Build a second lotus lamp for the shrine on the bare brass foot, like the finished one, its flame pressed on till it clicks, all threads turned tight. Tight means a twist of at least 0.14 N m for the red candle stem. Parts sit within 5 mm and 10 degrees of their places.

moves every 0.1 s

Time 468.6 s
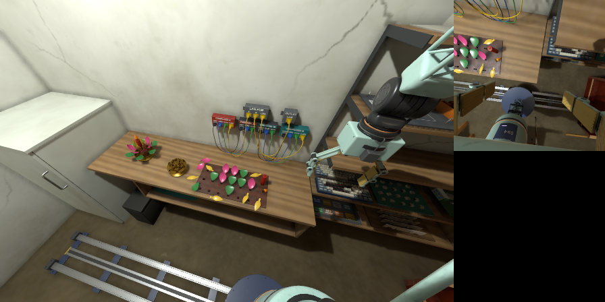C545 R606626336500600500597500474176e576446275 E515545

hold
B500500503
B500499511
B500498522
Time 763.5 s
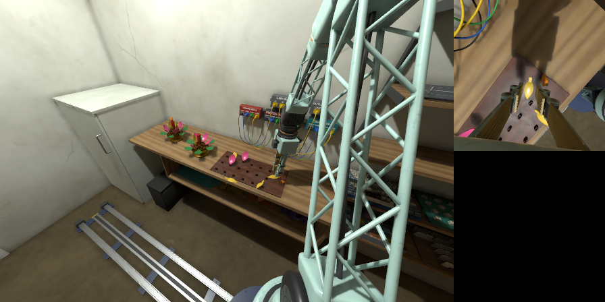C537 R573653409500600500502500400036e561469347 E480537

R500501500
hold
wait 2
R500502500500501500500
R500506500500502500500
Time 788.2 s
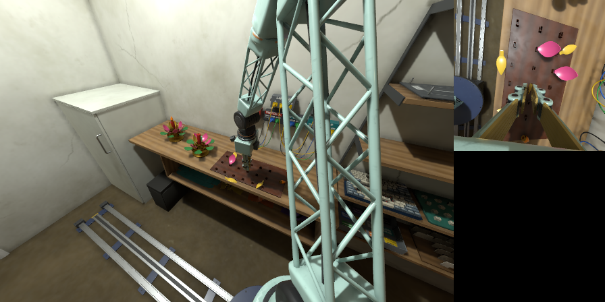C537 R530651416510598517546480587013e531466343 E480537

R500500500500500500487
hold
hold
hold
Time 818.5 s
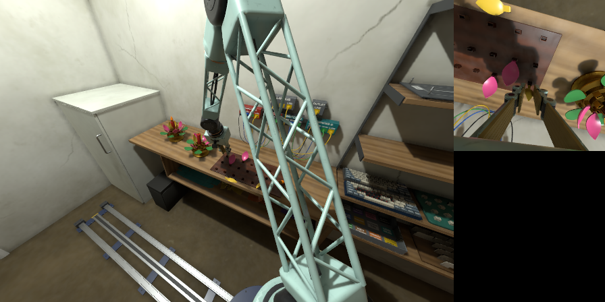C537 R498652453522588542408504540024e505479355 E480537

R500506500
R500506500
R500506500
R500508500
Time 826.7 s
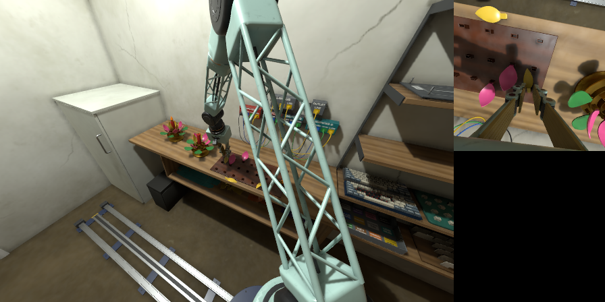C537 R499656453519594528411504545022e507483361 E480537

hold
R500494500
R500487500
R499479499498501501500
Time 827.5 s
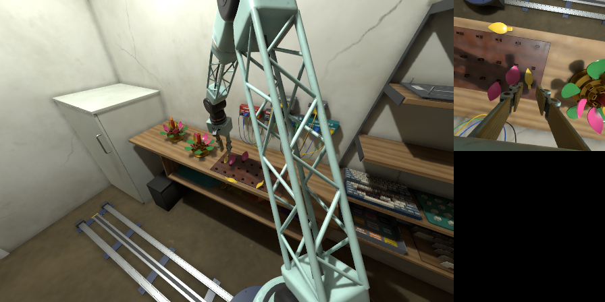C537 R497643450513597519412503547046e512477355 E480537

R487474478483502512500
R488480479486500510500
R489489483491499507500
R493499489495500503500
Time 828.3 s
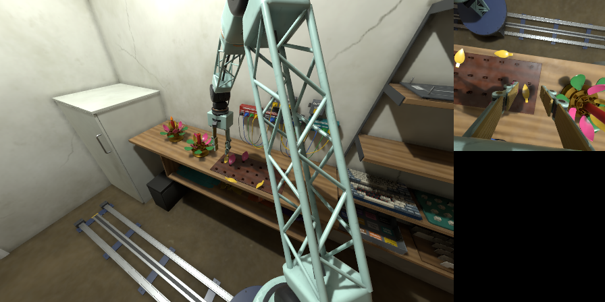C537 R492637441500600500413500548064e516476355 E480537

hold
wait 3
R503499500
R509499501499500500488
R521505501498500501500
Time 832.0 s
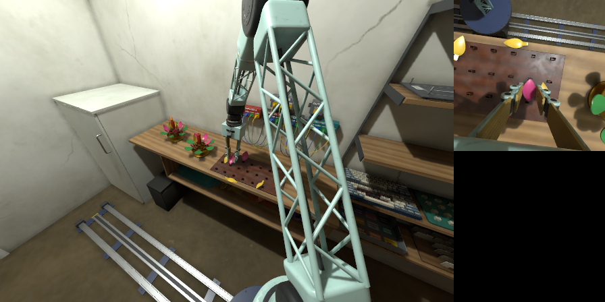C537 R509656441498600495413500549036e525484367 E480537

R500487500
R500481500
R499480501499501500500
R493478502499505499500
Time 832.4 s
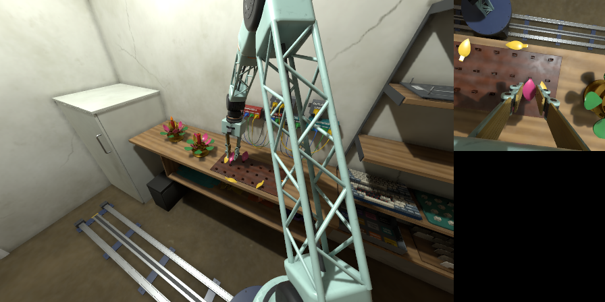C537 R509649442497600495413500549036e526481363 E480537

R486477505499511499500
R480480507500519498500
R477484510500527498500
R475489510500532499500
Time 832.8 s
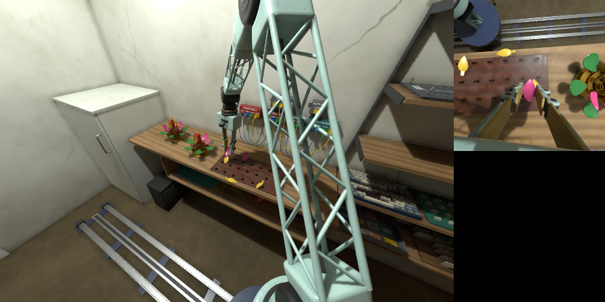C537 R502641444499600495428502570036e522479361 E480537

R475491510500534499500
R476493509501535499500
R475493509501535499500
R475493509501535499500
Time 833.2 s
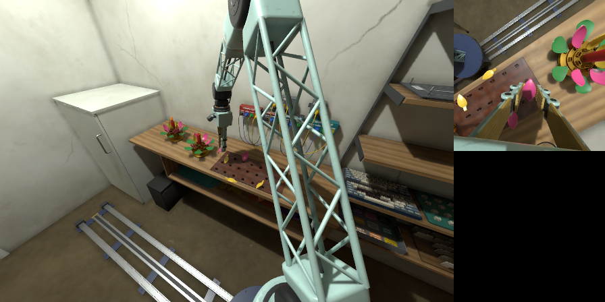C537 R491637448499600496470503595036e516481361 E480537

R476493510500535499500
R475493510501536499500
R475494510501536499500
R475493509501535499500
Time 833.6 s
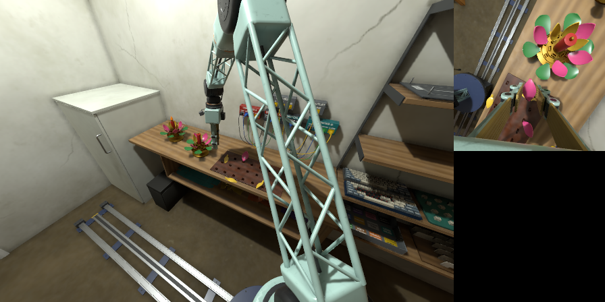C537 R481634453500600497521503598036e511483362 E480537

R475494509501535499500
R475494509501535500500
R474496510502535500500
R473497510501532500500
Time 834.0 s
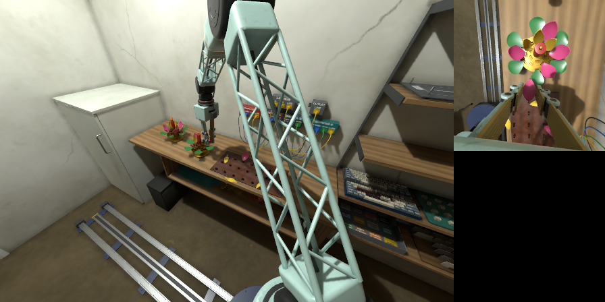C537 R471632456500600498566501575036e505486363 E480537

R473500511501528500500
R477507509501519500500
R483513506501511500500
R491514504501505501500
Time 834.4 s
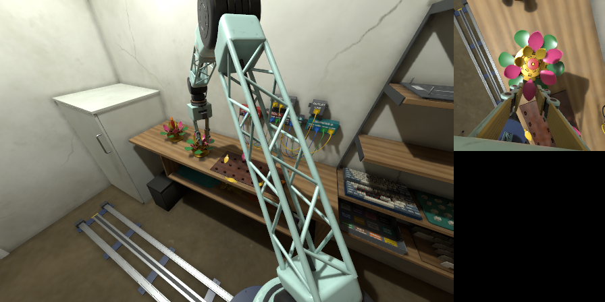C537 R462634460501600499585500553036e500491366 E480537

R497512502501502501500
R500508500
R500504499
R500502500
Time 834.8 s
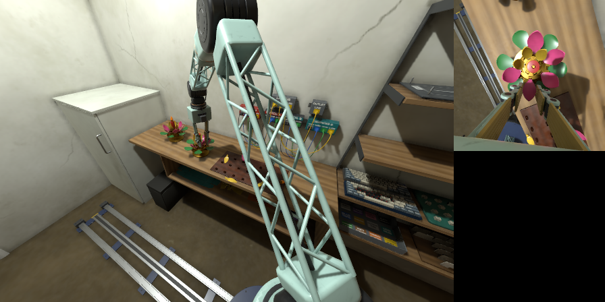C537 R461638460501600499586500551036e499492367 E480537

hold
hold
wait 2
R500500499500501501500
R500501499500503502500
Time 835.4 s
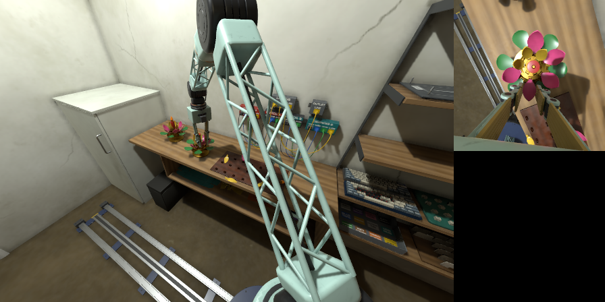C537 R461638460500600499586500551036e499492367 E480537

R501502500500503502500
R501503500
R500504500
R500504500
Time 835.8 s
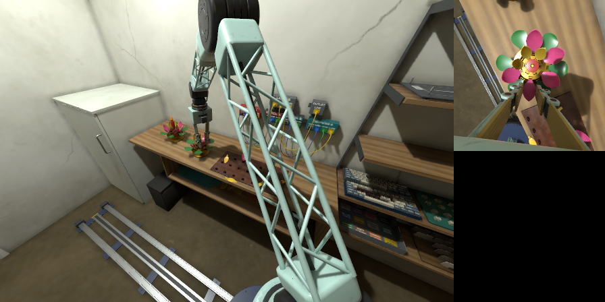C537 R461639460498600499587502548036e500492368 E480537

R500504500
R500504500
R500505500
R500505500
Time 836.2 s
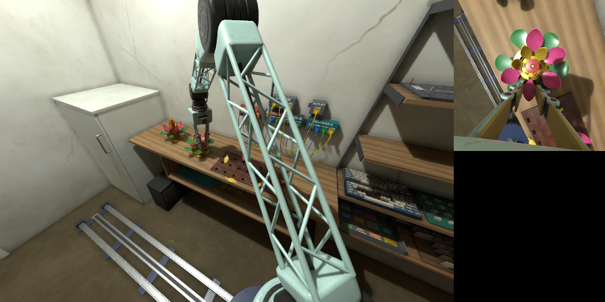C537 R461641460498600499587502548036e499493368 E480537

R500504500
R500504500
R500504500
hold
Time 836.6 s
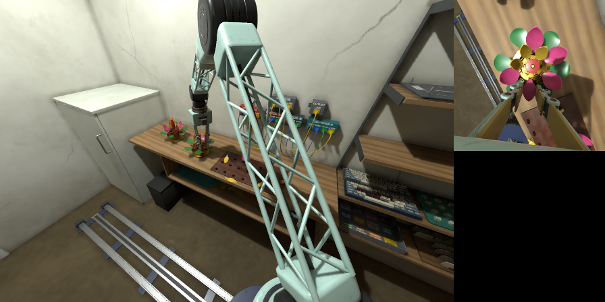C537 R461643460499600499587502548036e499494369 E480537

hold
hold
R501500500500500501515
hold
hold
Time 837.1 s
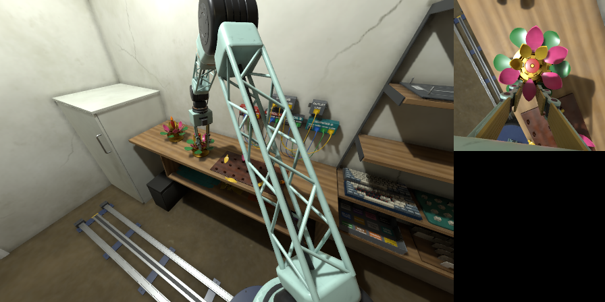C537 R461643460498600499587502548045e500493369 E480537

R499500500
hold
hold
hold
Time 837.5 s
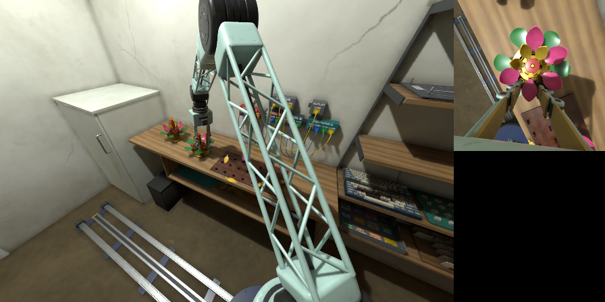C537 R461643460498600499587502548051e500493369 E480537

hold
R500493500
R500486500
R502476500500501499500
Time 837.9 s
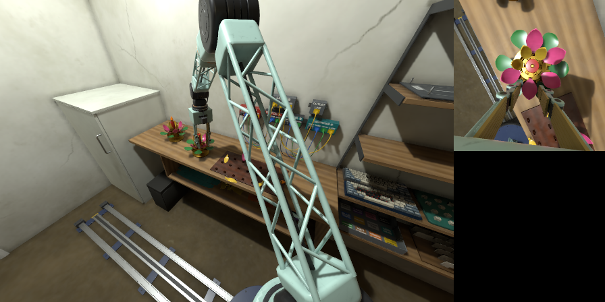C537 R461639460498600500588502548051e500492368 E480537

R504473499500502499500
R509472498501506498500
R516476497502510497485
R524486495503514496500
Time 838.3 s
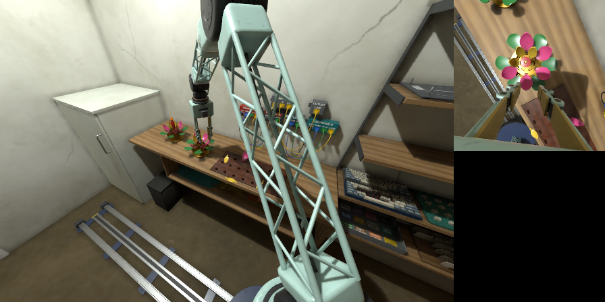C537 R464629460500600501591499541050e503486363 E480537

R531497493504517496500
R537507492506520496500
R542513491508523496500
R545521490509526496500
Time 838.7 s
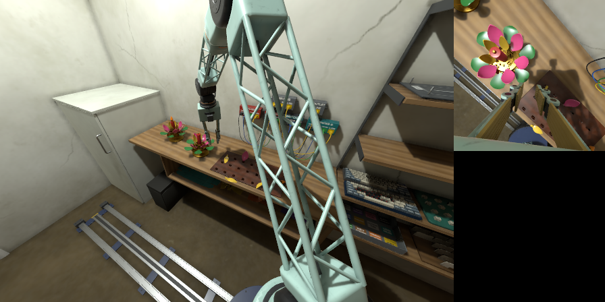C537 R481632456507599510599492509036e508480357 E480537

R546527490509527497500
R541530491508524499500
R533530492506519499500
R523529495504512499500
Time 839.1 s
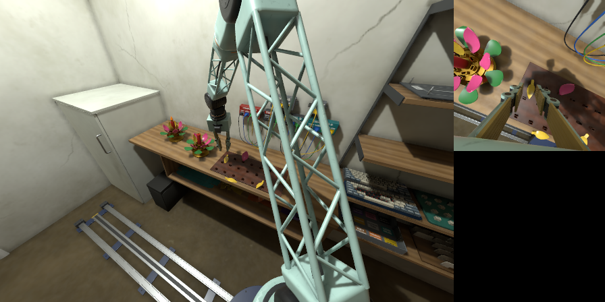C537 R497644452512598517597493477036e512478357 E480537

R514527497502507499500
R506520499
R502513499
R500508500
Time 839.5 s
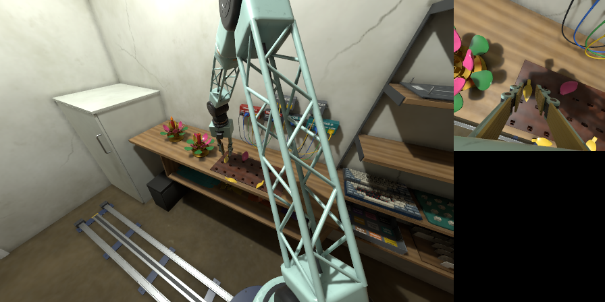C537 R500651452513598518596492473036e512481360 E480537

R500504500
hold
R500500500
hold
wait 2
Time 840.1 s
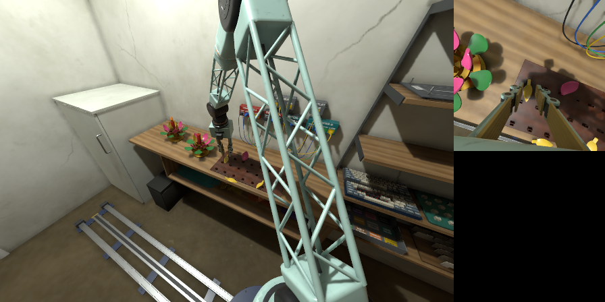C537 R500652452513598518596492473036e512482361 E480537

R500503500501499503500
R500505500502498506500
R502507500502498506500
R502509500501499505500
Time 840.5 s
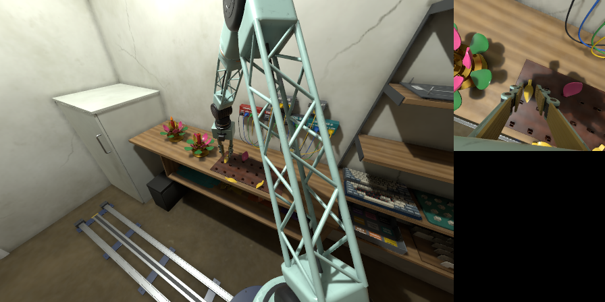C537 R500654452507598520597498475036e515481361 E480537

R501512500
R500513499
R499512499
R500510500
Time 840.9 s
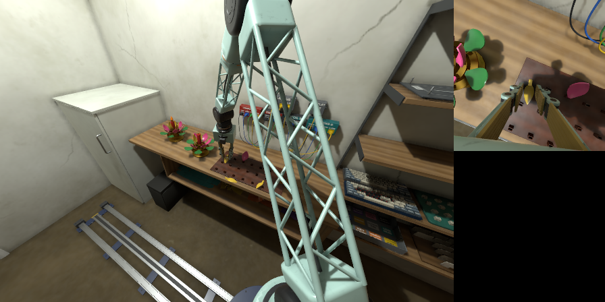C537 R500659452505598520597500475036e515484364 E480537

R500508500
R500506500
hold
R500502500
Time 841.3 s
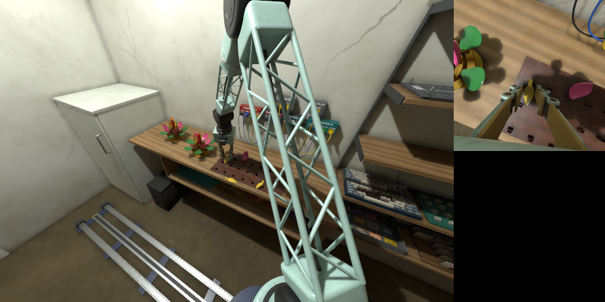C537 R500661452505598520597500475036e515485365 E480537

R500501500501500500490
R500501500500500500487
hold
hold
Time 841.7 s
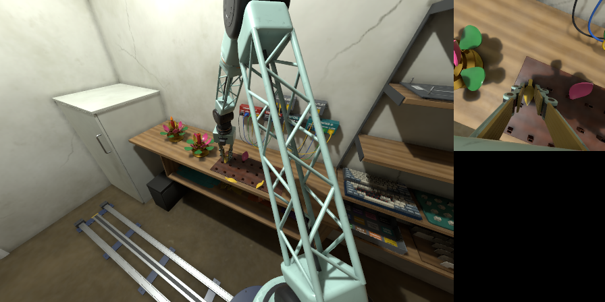C537 R500661452505598520597500475027e515485365 E480537

hold
hold
hold
hold
R500501500501500500497
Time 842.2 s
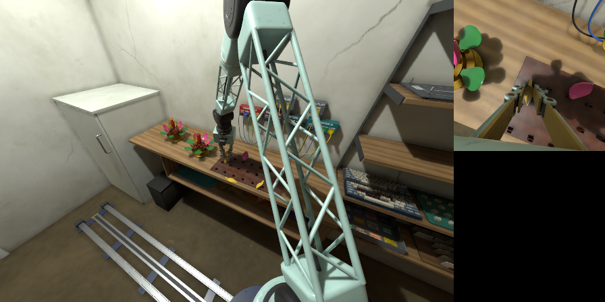C537 R500661452505598520597500475024e515485365 E480537

hold
hold
hold
hold
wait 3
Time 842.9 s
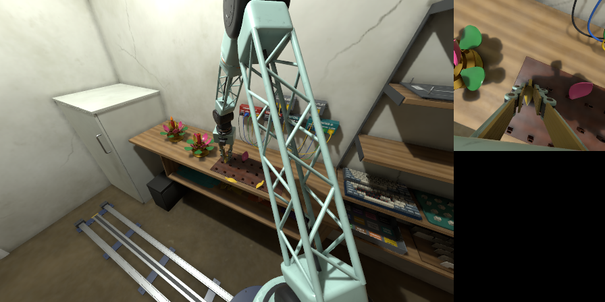C537 R500661452505598521597500475024e515485365 E480537

R500494501
R499486501
R496477502500502501500
R493473503499506502500
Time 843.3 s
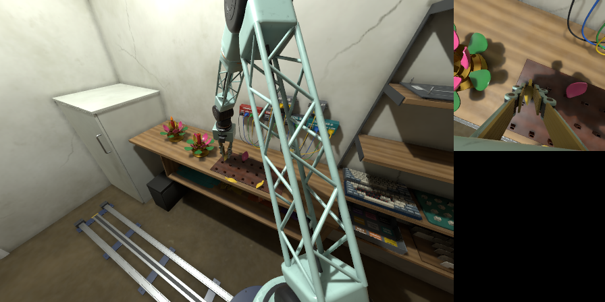C537 R499655452505598521596501473024e515482362 E480537

R489473506498515503500
R484473508498524505500
R481478509498531506500
R481479510498535507500
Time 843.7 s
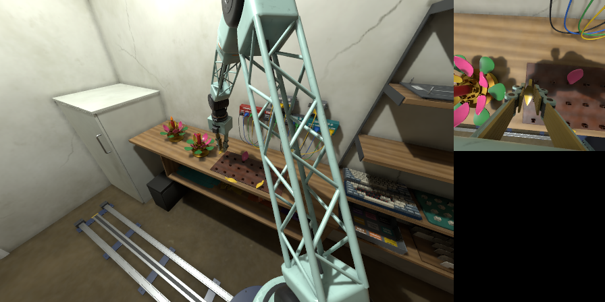C537 R492644455505598517581506441024e514480359 E480537

R481482510497536507500
R480482510497536507500
R479482509497535506500
R479481509497536505500
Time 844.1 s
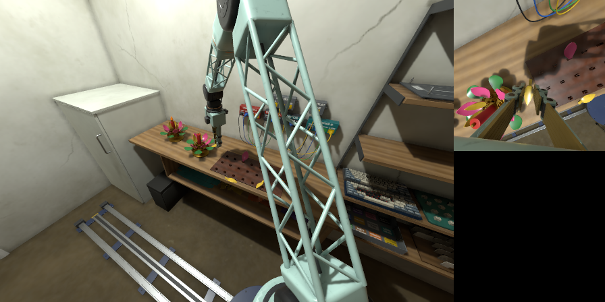C537 R484637459503599510540508409024e511481360 E480537

R479481509497536505500
R479481510497536504500
R478481509497536504500
R477481509497536503500
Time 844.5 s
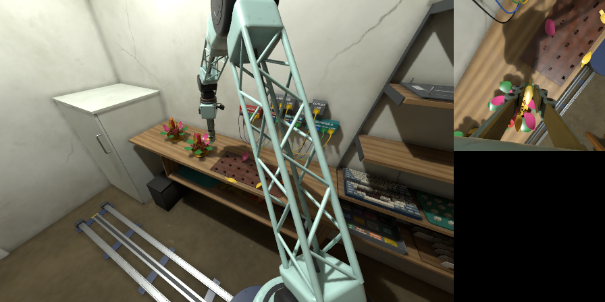C537 R475629463502600504489505401024e508484362 E480537

R476481510497533503500
R475482511497529502500
R477488510498520502500
R481495508499511501500
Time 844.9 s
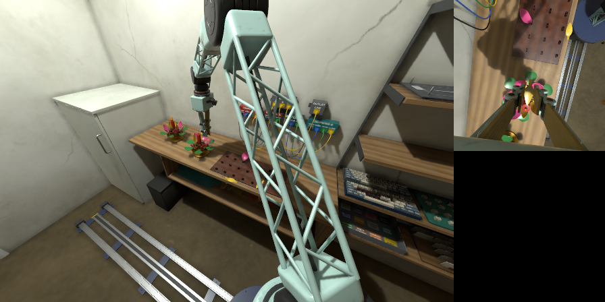C537 R466622467501600500454500411024e504489366 E480537

R488504506500505501500
R494510503
R498514501
R499515500
